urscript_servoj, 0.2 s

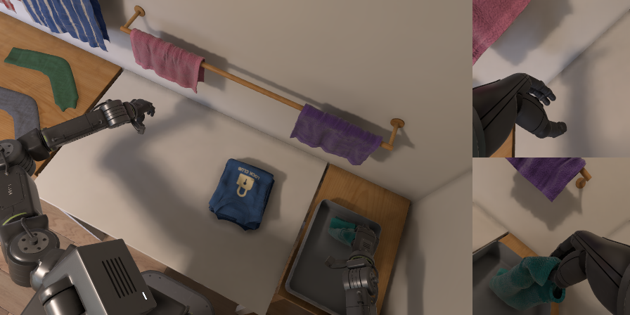R joints 50 92 -68 105 41 -18 51, 527 -467 969, 39 0 -92, 92 0 39, 5, tips 5 33 102, 14 50 105, 4 53 106, -11 49 103, -23 47 92. L joints 60 59 -67 96 49 -57 43, 596 306 922, 5 0 -100, -100 0 -5, 39, tips 12 -14 105, 18 -65 105, 3 -65 105, -11 -66 102, -23 -67 92. Torso joints 729. Base. Camera 118 -180 1999, 41 12 -90, 44 -90 8
servoj([0.8675, 1.5970, -1.1863, 1.8291, 0.7152, -0.3092, 0.8870]) # right
rq_move(238) # right
set_thumb([0.005, 0.033, 0.102]) # right
set_index([0.014, 0.050, 0.105]) # right
set_middle([0.004, 0.053, 0.106]) # right
set_ring([-0.011, 0.049, 0.103]) # right
set_little([-0.023, 0.047, 0.092]) # right
servoj([1.0463, 1.0321, -1.1647, 1.6826, 0.8565, -0.9937, 0.7435]) # left
rq_move(132) # left
set_thumb([0.012, -0.014, 0.105]) # left
set_index([0.018, -0.065, 0.105]) # left
set_middle([0.003, -0.065, 0.105]) # left
set_ring([-0.011, -0.066, 0.102]) # left
set_little([-0.023, -0.067, 0.092]) # left
set_torso([0.729])
set_base([0.000, 0.000, 0.0000])

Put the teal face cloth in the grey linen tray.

servoj([0.8481, 1.6382, -1.2263, 1.8694, 0.6041, -0.2826, 1.0085]) # right
rq_move(255) # right
set_thumb([0.016, 0.060, 0.089]) # right
set_index([0.016, 0.034, 0.098]) # right
set_middle([0.004, 0.043, 0.101]) # right
set_ring([-0.010, 0.043, 0.101]) # right
set_little([-0.023, 0.046, 0.092]) # right
rq_move(131) # left
set_thumb([0.013, -0.014, 0.105]) # left
set_ring([-0.011, -0.065, 0.102]) # left
set_base([0.000, 0.000, -0.0003])
